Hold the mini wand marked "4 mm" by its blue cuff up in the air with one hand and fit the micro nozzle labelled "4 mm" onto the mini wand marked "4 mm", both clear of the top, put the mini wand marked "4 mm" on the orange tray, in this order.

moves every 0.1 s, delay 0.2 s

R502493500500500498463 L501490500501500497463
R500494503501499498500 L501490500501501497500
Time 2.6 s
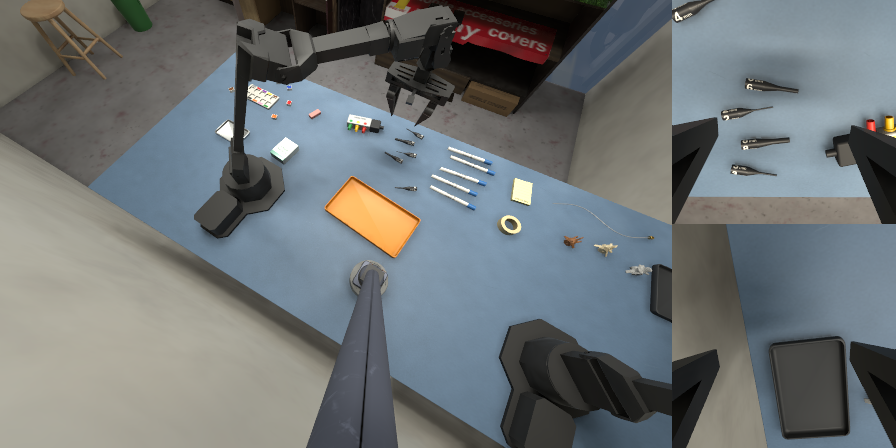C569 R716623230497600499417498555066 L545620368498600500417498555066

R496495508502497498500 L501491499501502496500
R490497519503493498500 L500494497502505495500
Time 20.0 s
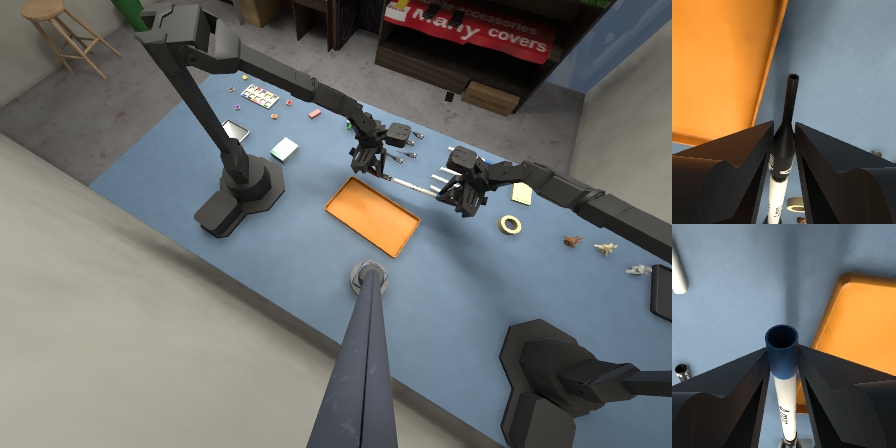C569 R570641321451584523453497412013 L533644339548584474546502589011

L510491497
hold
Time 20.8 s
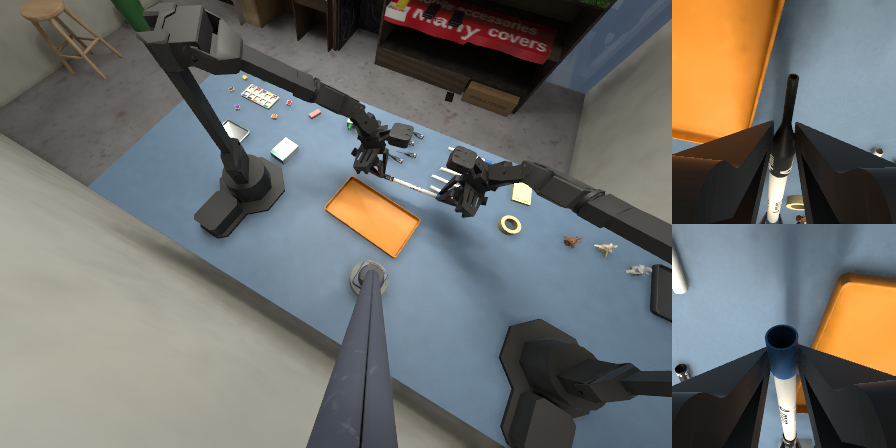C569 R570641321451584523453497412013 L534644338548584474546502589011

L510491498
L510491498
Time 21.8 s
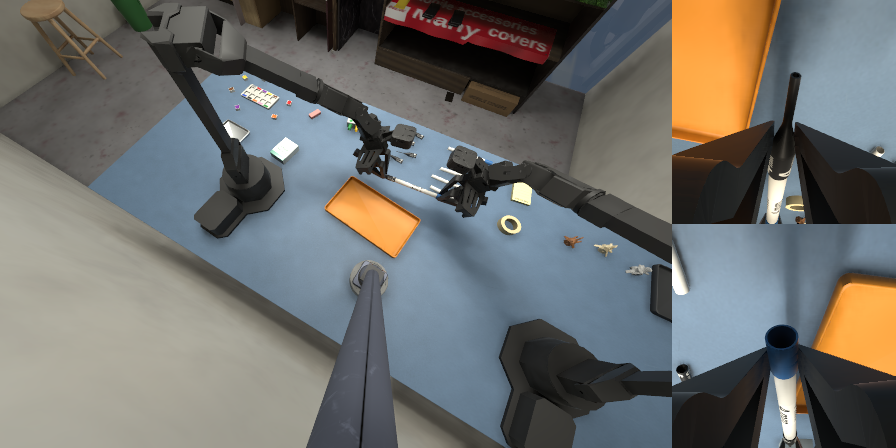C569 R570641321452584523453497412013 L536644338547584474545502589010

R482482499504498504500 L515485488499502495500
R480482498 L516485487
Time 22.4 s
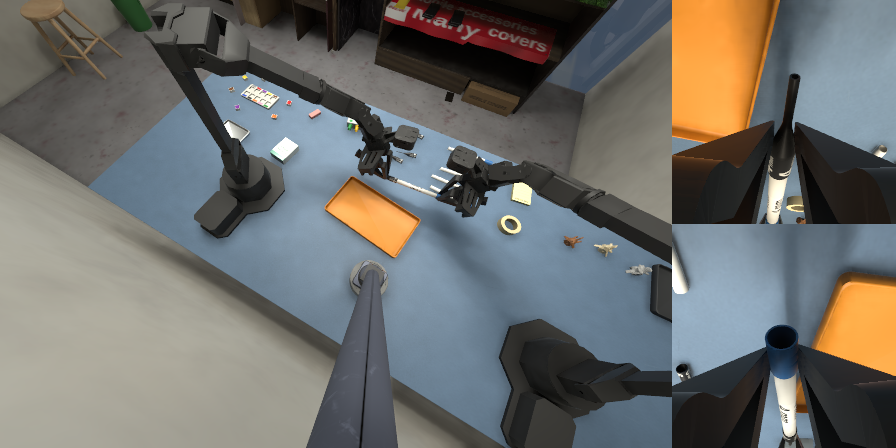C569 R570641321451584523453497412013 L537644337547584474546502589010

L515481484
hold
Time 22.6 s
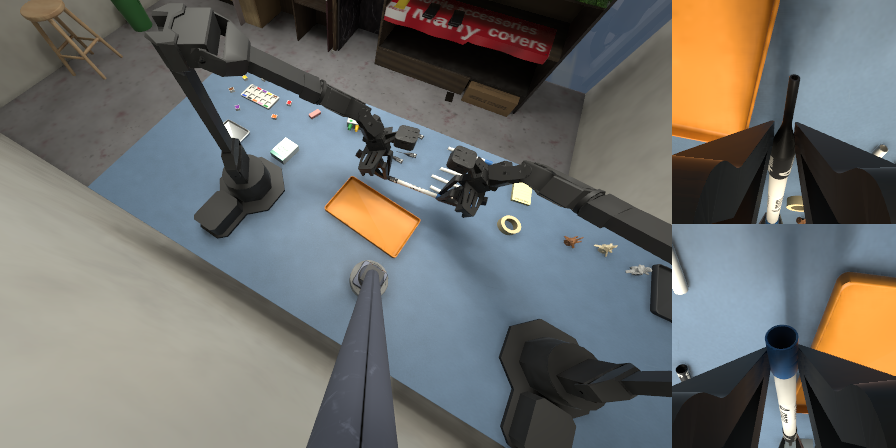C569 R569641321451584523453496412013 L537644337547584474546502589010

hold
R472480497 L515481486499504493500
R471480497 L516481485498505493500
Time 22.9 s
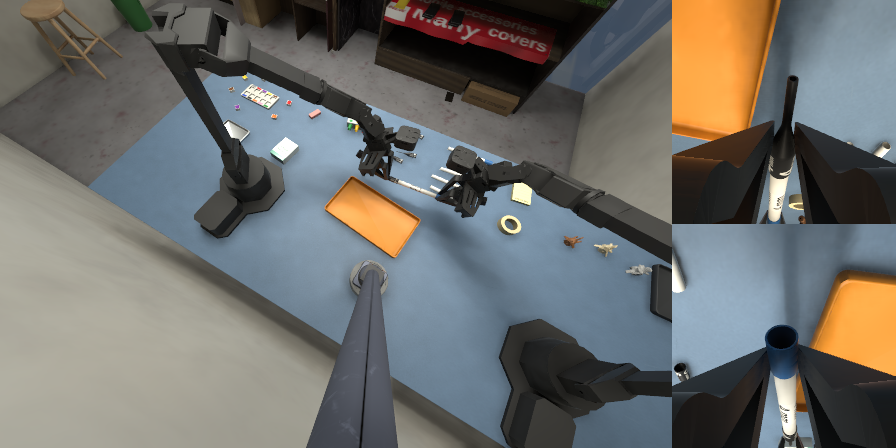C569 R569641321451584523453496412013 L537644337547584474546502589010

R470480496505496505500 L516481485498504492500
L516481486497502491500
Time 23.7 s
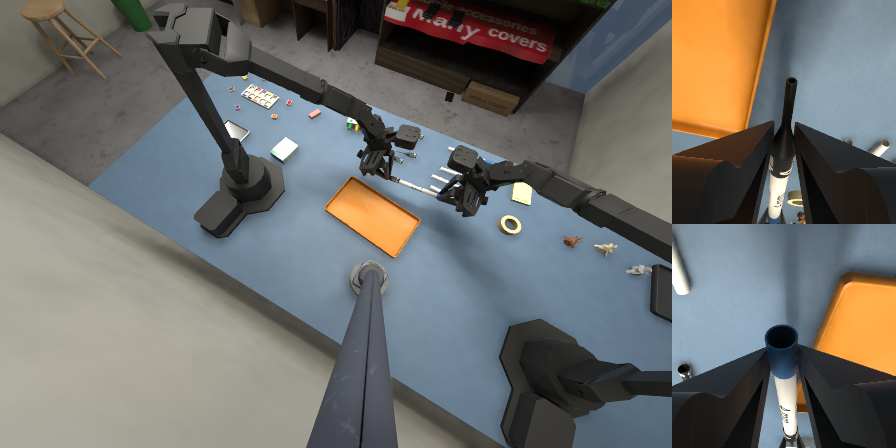C569 R570641321451584523453497412013 L538644337547584473545503589010

R469480496 L515480486499505493500
L515481486498503491500
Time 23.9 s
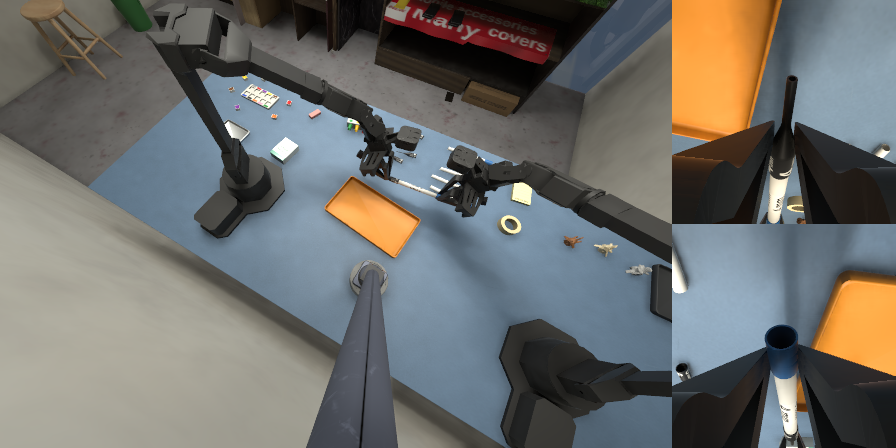C569 R569640321451584523453496412013 L537644336546585474546503589010

R470480496
hold
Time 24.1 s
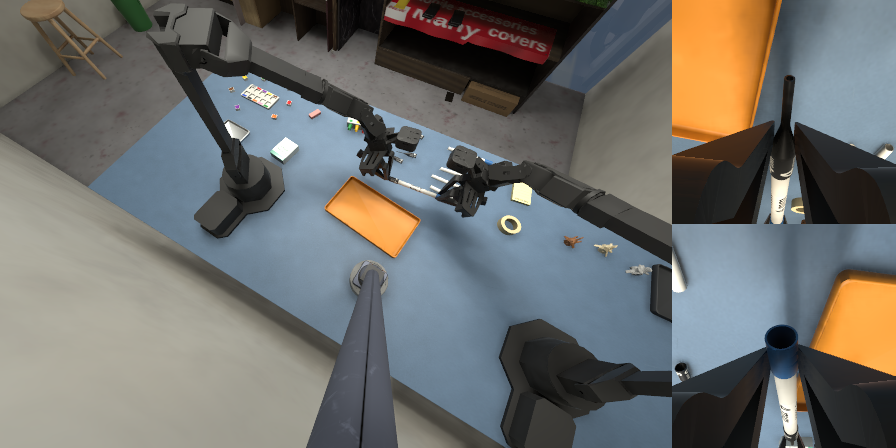C569 R569640321451584523453496412013 L537644337545585473548502588010

hold
hold
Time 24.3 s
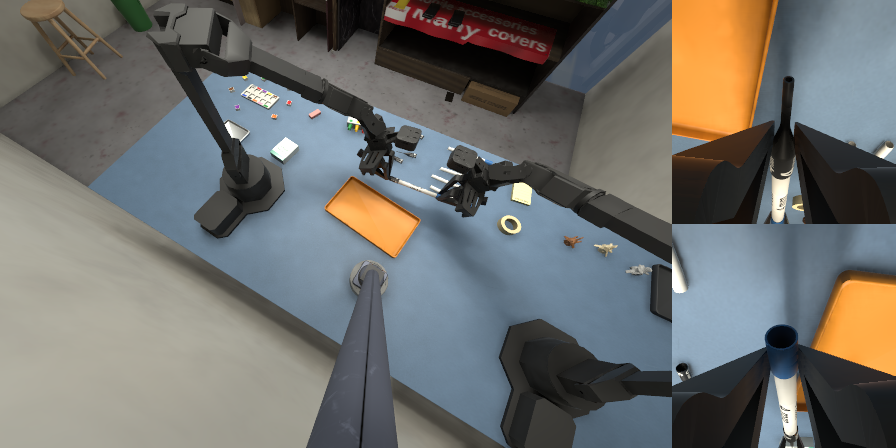C569 R570640321451584523453496412013 L538643337546584473548502588010

R476481497505496504500 L512484488499500494500
R483483499504497503500 L511487491499499495500
R489485500504498502500 L509489494499498495500
R494486501504499501500 L507491497500498496500
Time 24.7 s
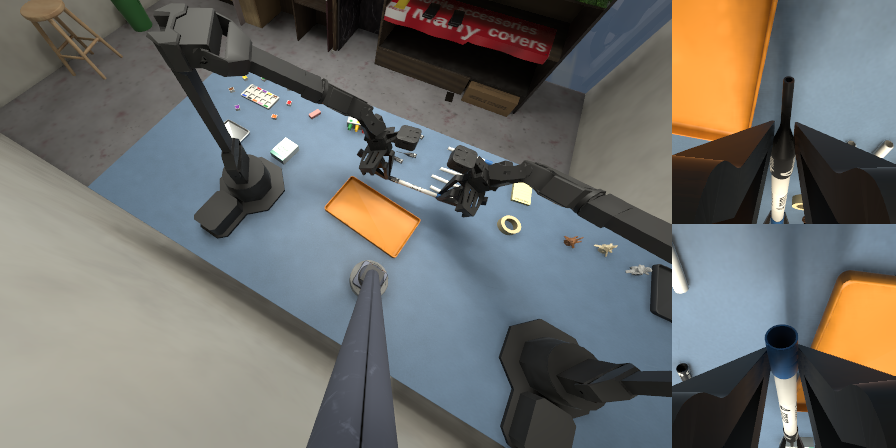C569 R570641321451584523453497412013 L538643337546584473548502588010

R496487501 L506492498500498497500
R497487501503500501500 L504493498
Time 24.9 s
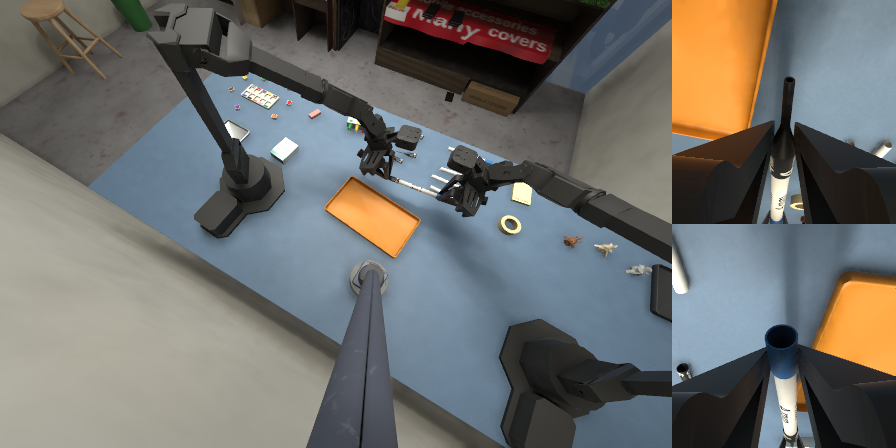C569 R570641321451584523453497412013 L538643337547584473547502588010

hold
hold
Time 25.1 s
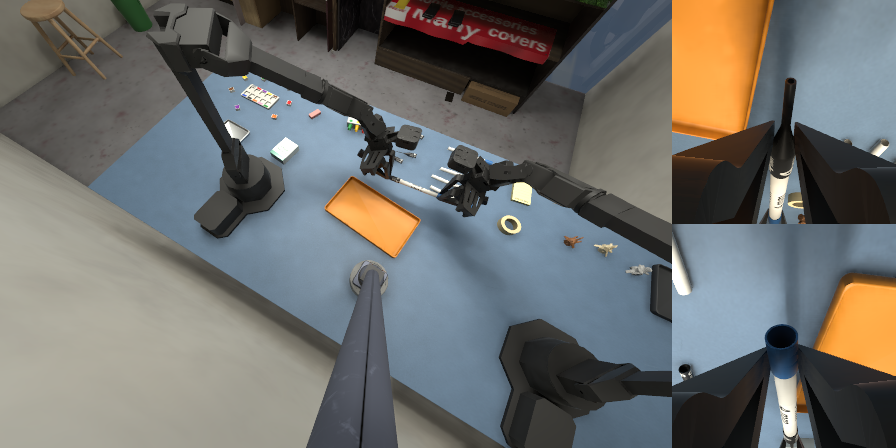C569 R570641322451584523453497412013 L538643337547584474546502589010

R495486501 L504492498
R494486501503499502500 L504492497
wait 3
L504492497500500497524
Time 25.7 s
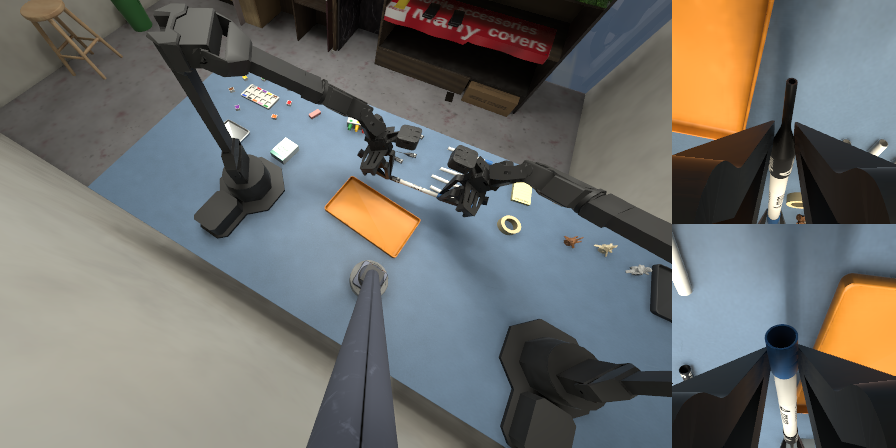C569 R570641321451584523453497412013 L538643337547584474546502589010

hold
hold
hold
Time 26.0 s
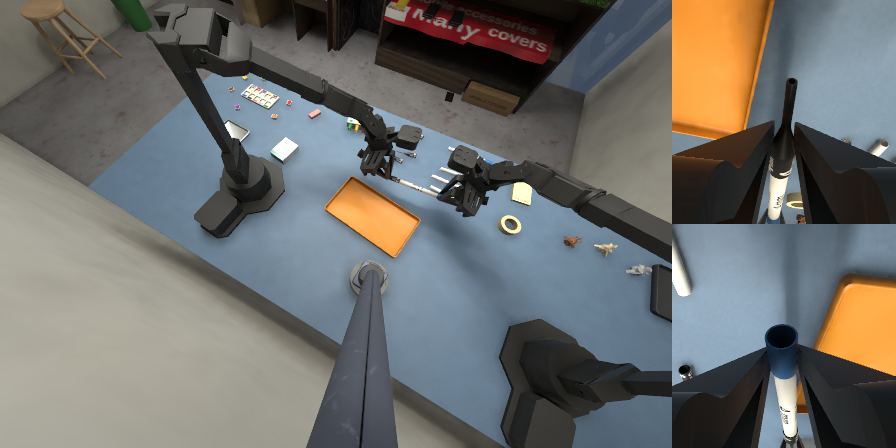C569 R570641321451584523453497412013 L538643337548584474546501589017

R496486502
hold
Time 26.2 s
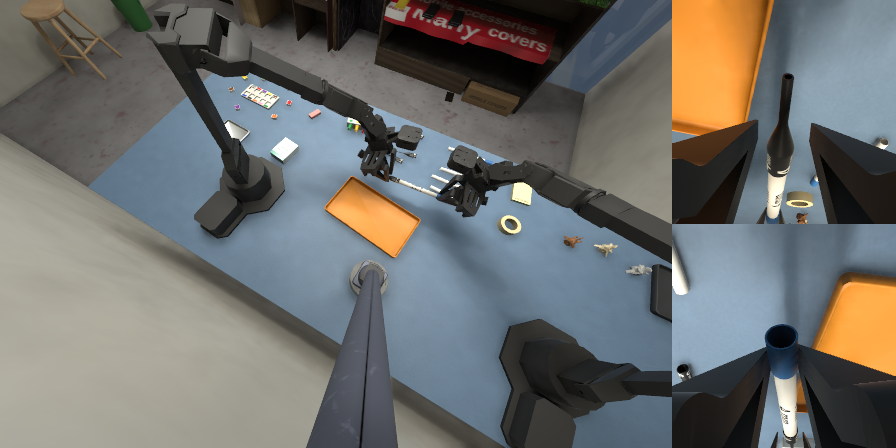C569 R570641321451584523453497412013 L538643337548584474546501589034

L502491499
L500488500
R495487501 L497482502
R492488500 L492474504
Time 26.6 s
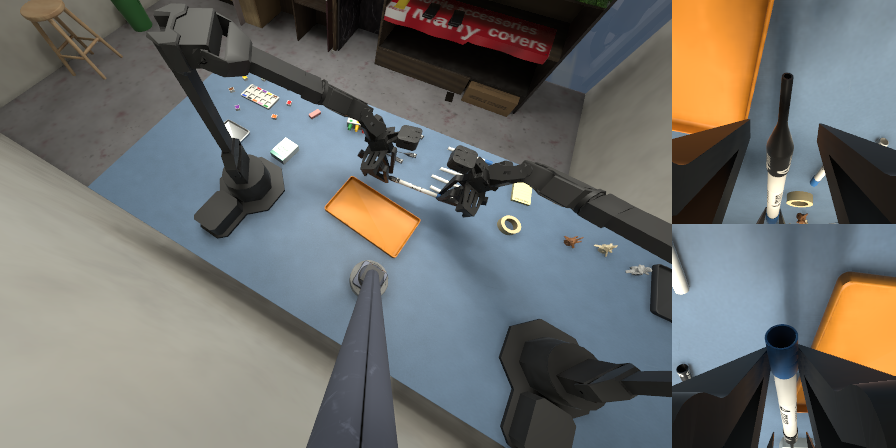C569 R570641321451584523453497412013 L538643337548584474546501589034

R485491496504499502500 L487465509500499497532
R477495491 L480459513
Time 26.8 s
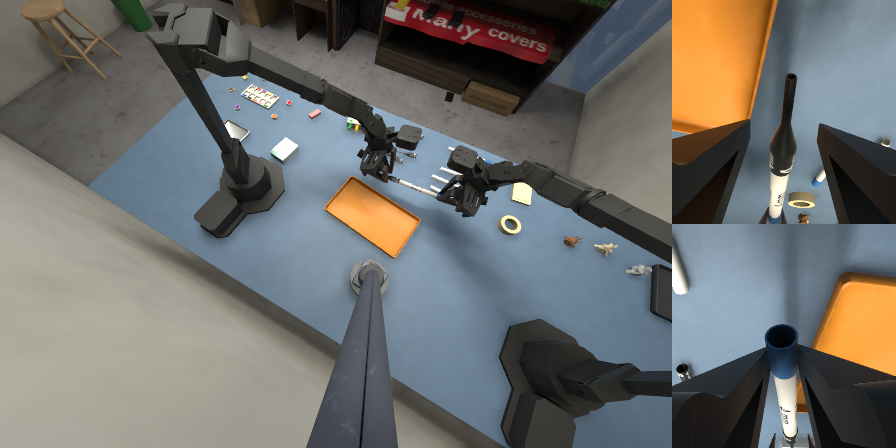C569 R570641321451584523453497412013 L537641337547584473547502588034

R467501485504499503500 L474455516
R460505481 L470452517
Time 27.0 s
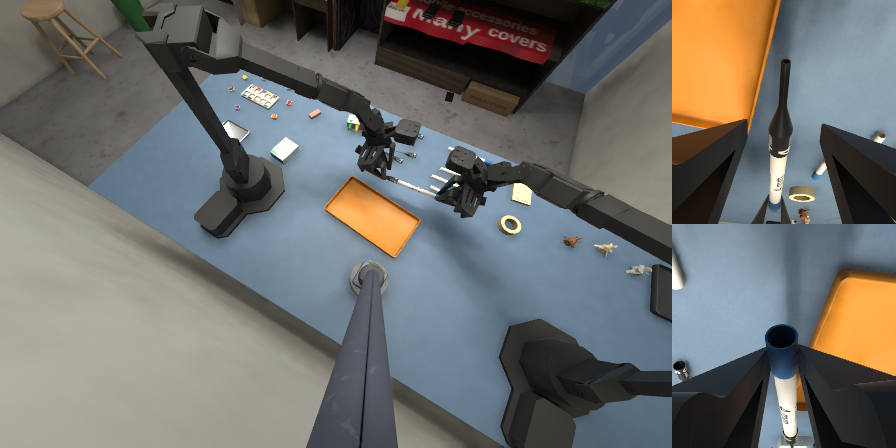C569 R567641320451584524453497412013 L535637338548584473546502589046

R456509479503498503500 L468451517
R457512479 L468453516
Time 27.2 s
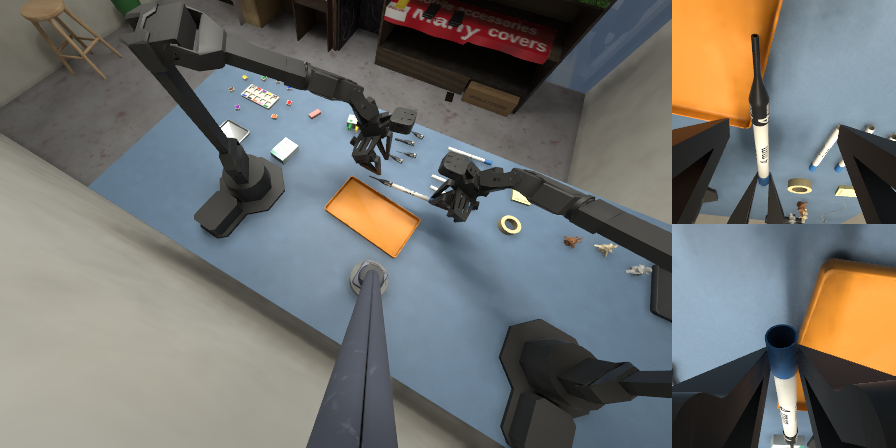C569 R562643318450583524454498411013 L530630341548584474546501589064

R461514481502499502500 L471458515
R467513484 L477465513
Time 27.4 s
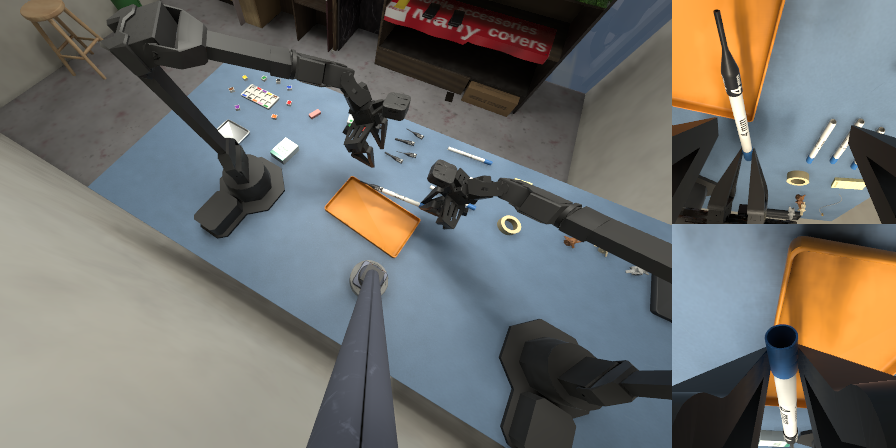C569 R553646313448582524456499410013 L524623344548584473546502589066

R474510488 L484472509
R481507492 L492478506
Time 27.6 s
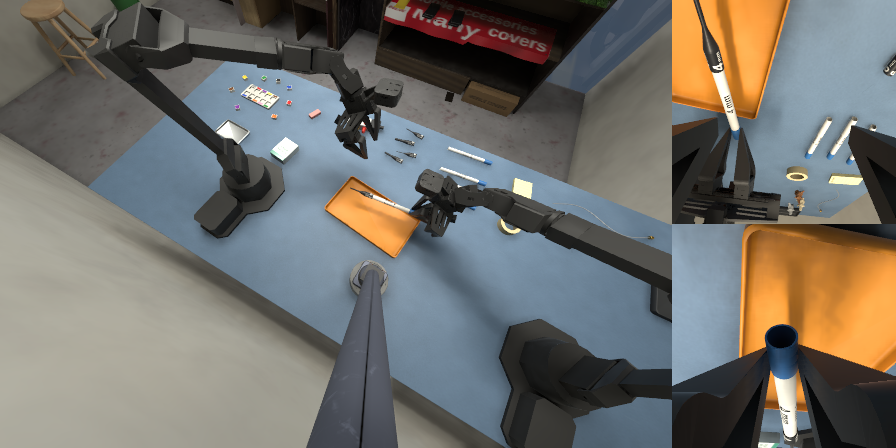C569 R548648311448582525456499410013 L520619345547584473546502589066

R488503495
hold
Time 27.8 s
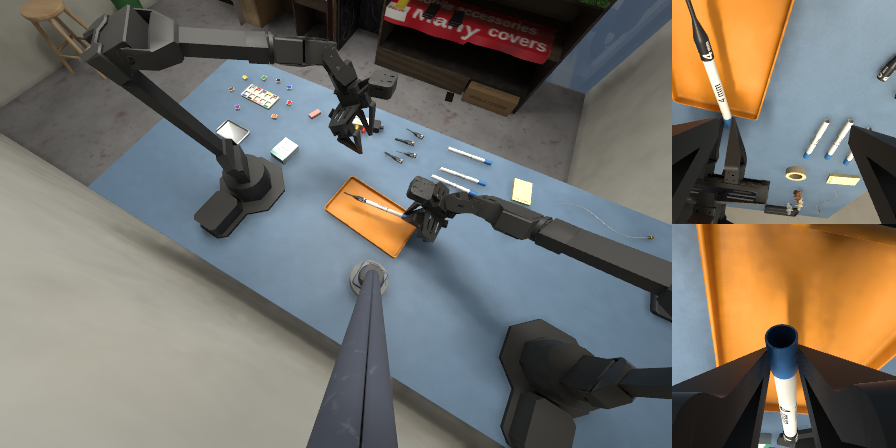C569 R546650310448582525456499410013 L518618346547584473546503589066

hold
L503486503501500496500
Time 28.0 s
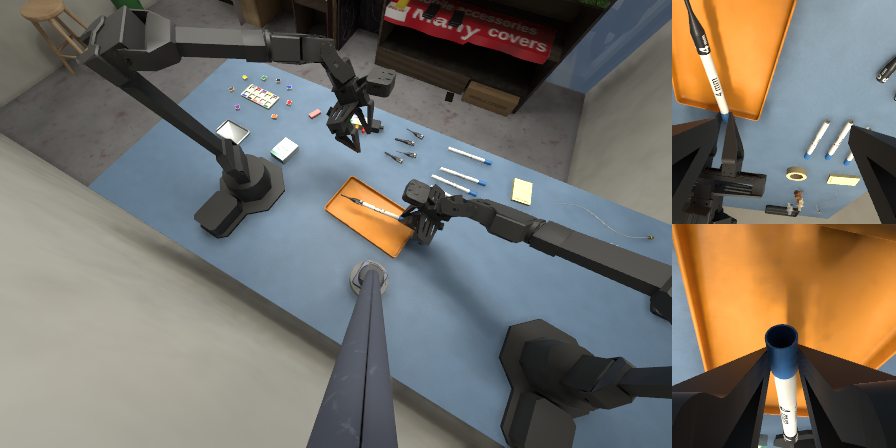C569 R545651309448582525456499410013 L518618346547584473546503589066

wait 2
R497500500
R498504501500501500500
R498510500500500499500
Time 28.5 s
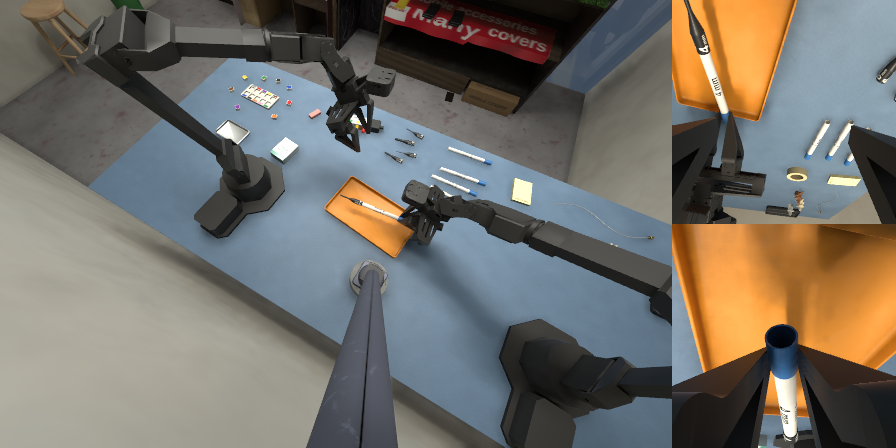C569 R545651309448582525456499410013 L518617346546584473546503589066

R498514500499500498500
R498516500
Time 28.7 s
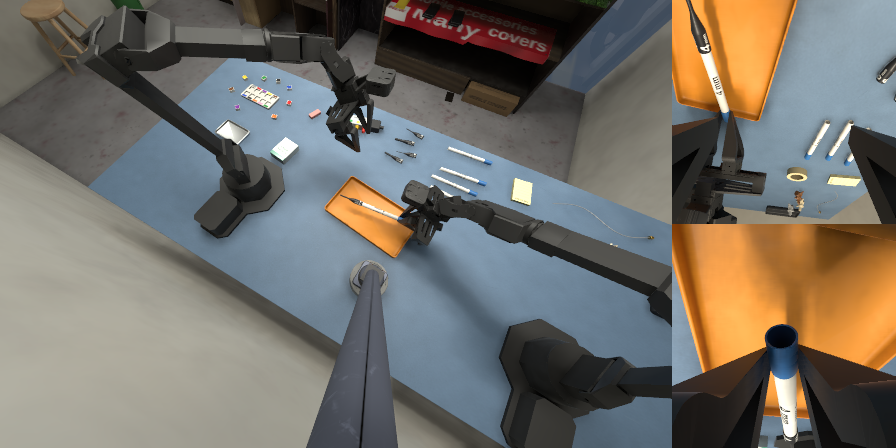C569 R545652309448582525455499411013 L518617346546584473546503589066

R498515500500500498500
R498512501
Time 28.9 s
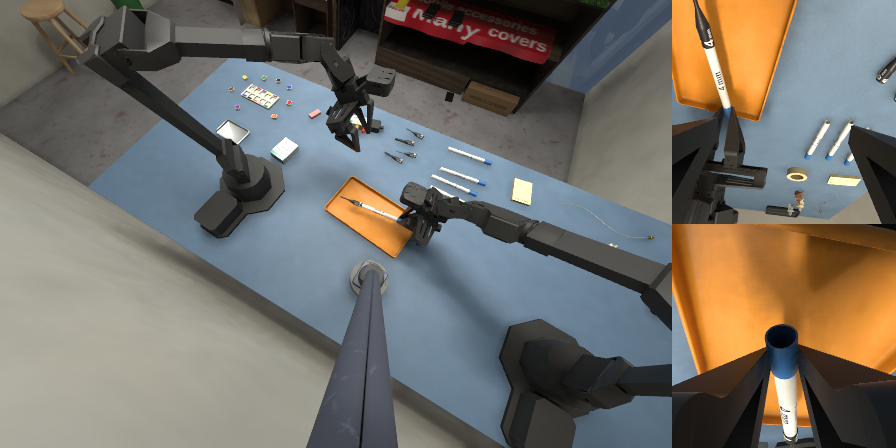C569 R545655309450583524455499411013 L518617346546584473546503589066

R498509500
R497506500
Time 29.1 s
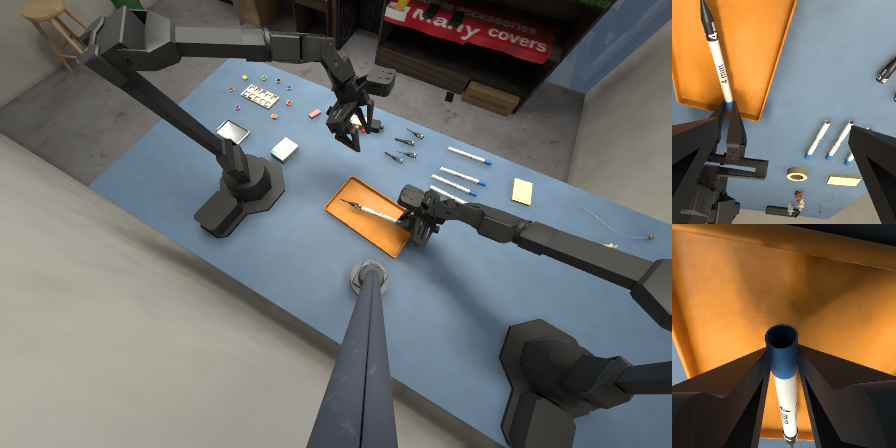C569 R545658309451584524455499411013 L518617346546584473546503589066

R497503500
hold
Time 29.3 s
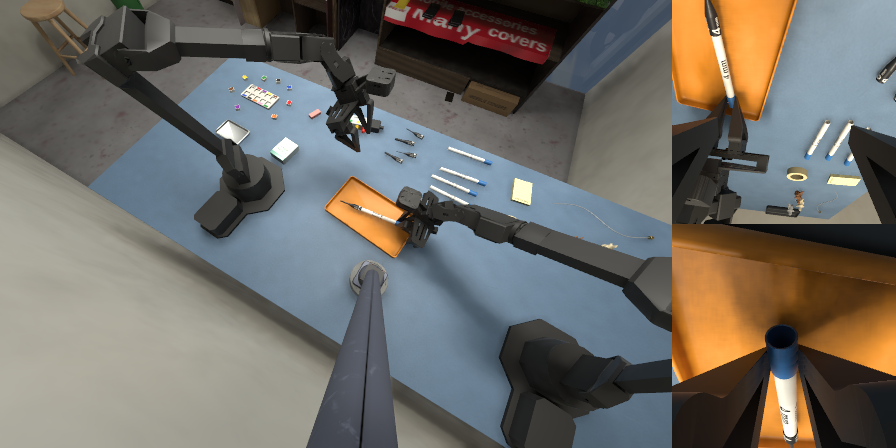C569 R545660309451584524455499411013 L518617346546584473546503589066

R497498500501499501510
R497497499501499501509
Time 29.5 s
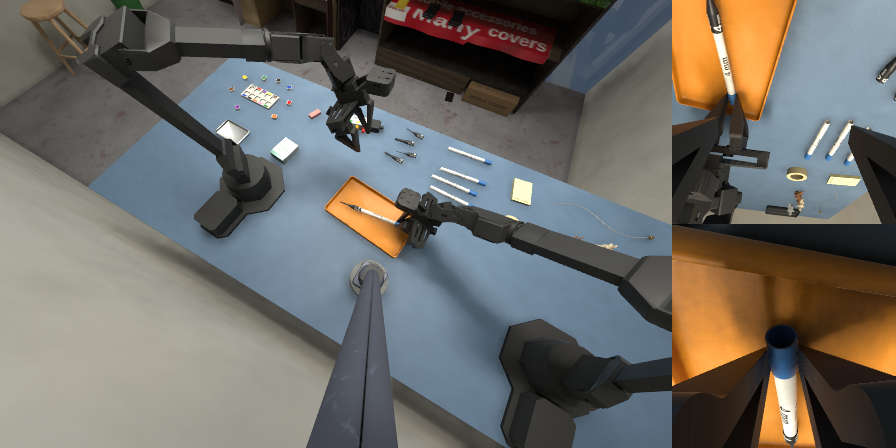C569 R545661309451584524455499411013 L518617346546584473546503589066

hold
R498498499500500500500
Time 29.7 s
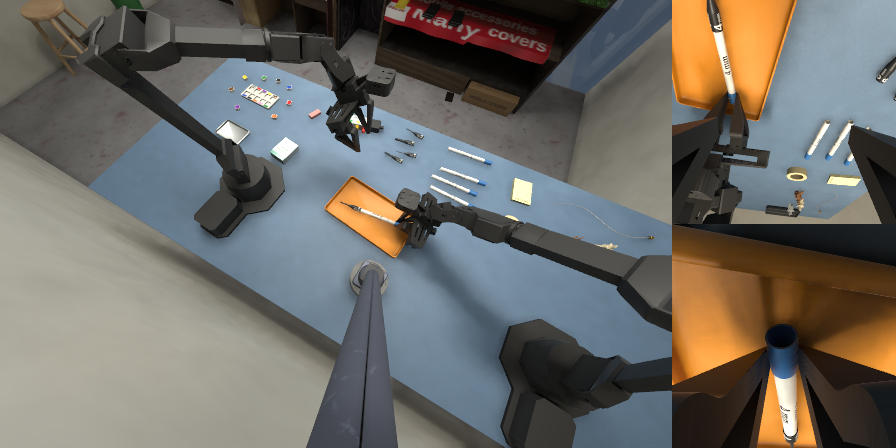C569 R545661309451584524455499411023 L518617346546584473546503589066

hold
hold
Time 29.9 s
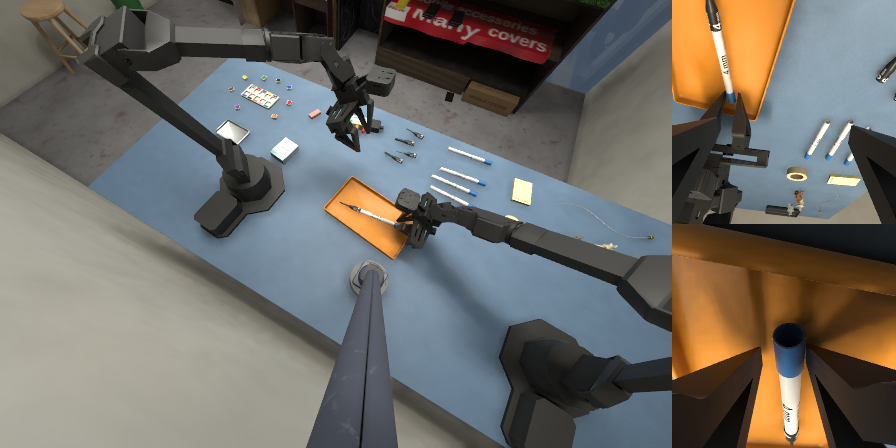C569 R545661309451584524455499411022 L518617346546584473546503589066

hold
R498494499
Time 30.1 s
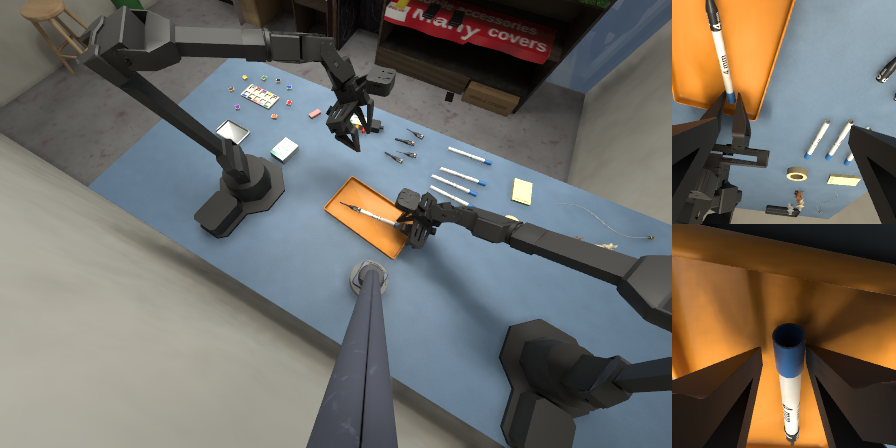C569 R545661309451584524454499411022 L518617346546584473546503589066

R499489499
R500480498
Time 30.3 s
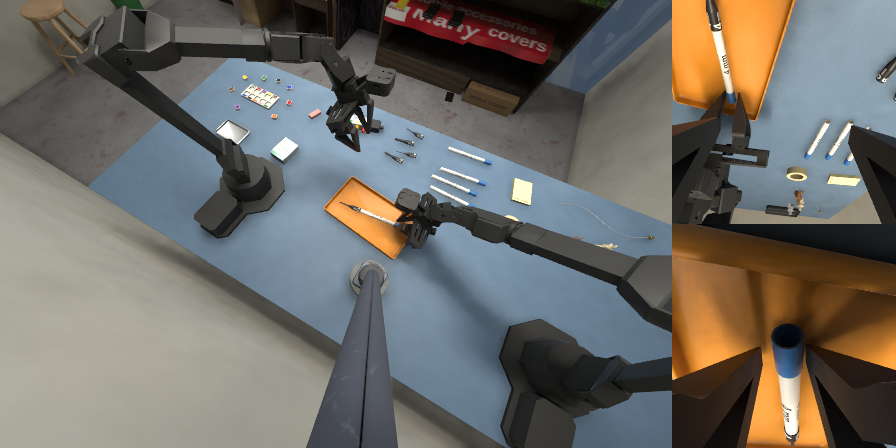C569 R545661309451584524454499411022 L518617346547584473546503589066

R502469498501499501540
R506455498503499501540
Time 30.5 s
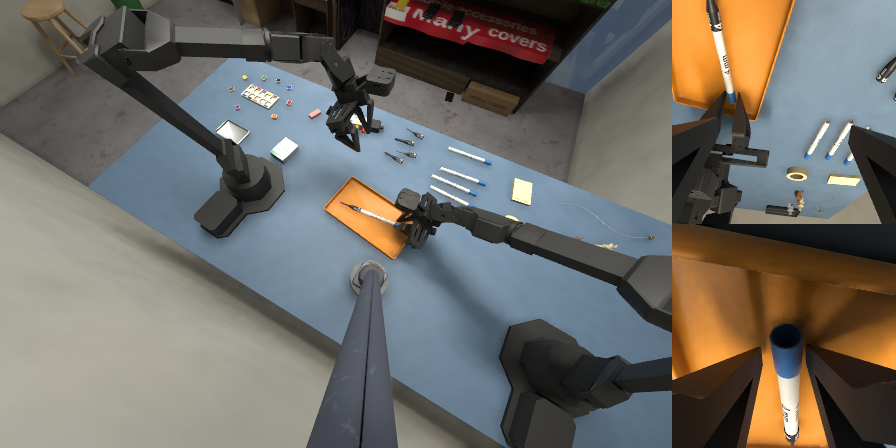C569 R545661309452584523454498411022 L518617346547584473546503589066

R511442498504500502539
R518435496
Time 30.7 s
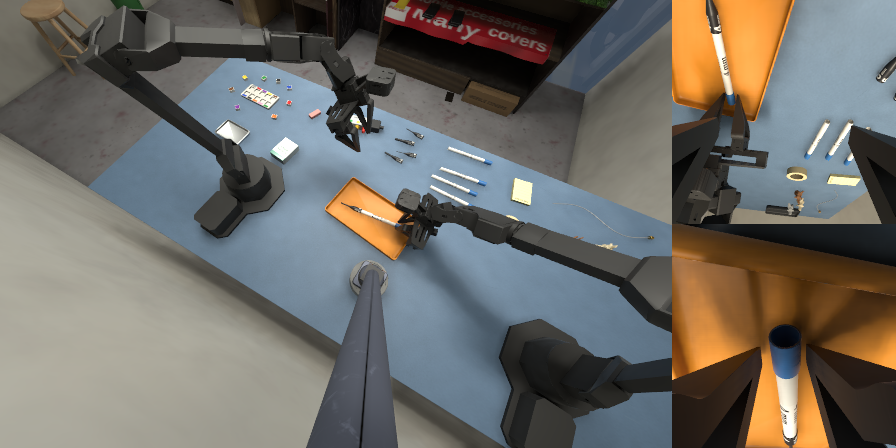C569 R546658307452585521455497411036 L518617346547584473546503589066

R523433493503500502500
R525437492
